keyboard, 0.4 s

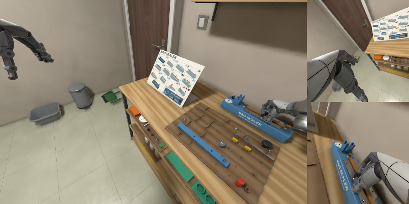R 606 485 453, 2 99 15, 24 -15 96, 5, tips 17 36 122, 18 66 124, 7 49 68, -12 47 60. L -374 155 357, 0 100 0, -6 0 -100, 104, tips 9 10 133, 25 -112 135, 6 -113 135, -11 -113 131. Base. Camera 569, 0 65 76, 100 0 0

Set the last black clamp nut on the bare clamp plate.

R> f4 s1 x5
